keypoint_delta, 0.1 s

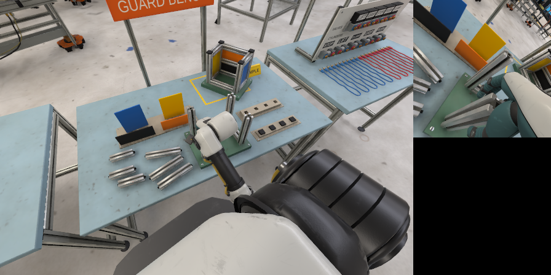R -10 579 400, 2 100 2, -45 -1 89, 50, tips 15 13 125, 24 78 126, 7 79 126, -10 42 59, -22 40 54. Base. Head -35 55. Camera 766, 0 82 57, 100 0 0

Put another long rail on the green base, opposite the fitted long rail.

R499499500499499504503499496t500501500i500500500m500500500r500499504l501499504 B500500500 E500500
